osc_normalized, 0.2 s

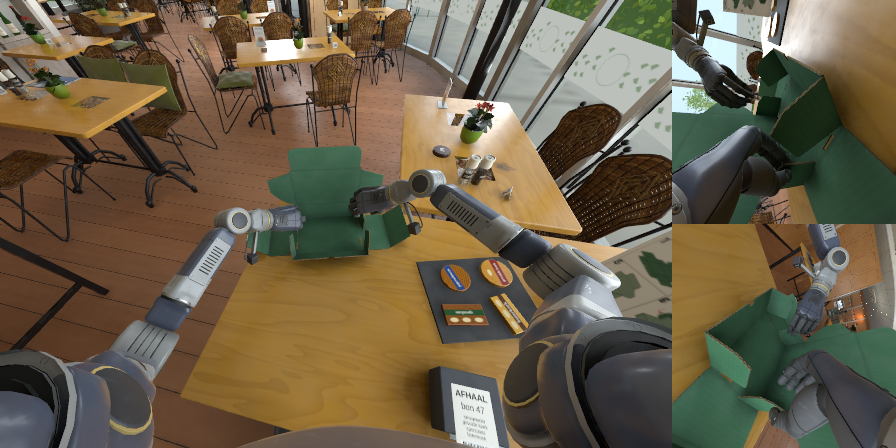R 581 -123 111, 46 1 -89, -2 100 1, 33, tips 15 23 124, 21 71 125, 4 71 125, -12 72 122, -27 73 109. L 591 115 58, 64 -3 -77, 0 100 -4, 0, tips 13 -44 124, 21 -58 126, 4 -57 128, -10 -36 115, -27 -50 109. Base. Head -3 52. Camera 109 -4 656, 62 -3 -78, -5 -100 0

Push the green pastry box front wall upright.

[0.045, -0.001, -0.107, 0.000, 0.000, 0.000, 0.30, 0.000, 0.000, 0.000, 0.000, 0.000, 0.000, 0.000, 0.000, 0.000, 0.000, 0.000, 0.000, 0.000, 0.000, 0.000, 0.000, 0.000, 0.000, 0.000, 0.000, 0.000, 1.00, -0.009, 0.002, 0.000, 0.000, 0.000, 0.000, 0.000, 0.000, 0.000, 0.000, 0.008, -0.007, 0.000, 0.000, 0.000, 0.000, 0.000, 0.000, 0.000, 0.000]
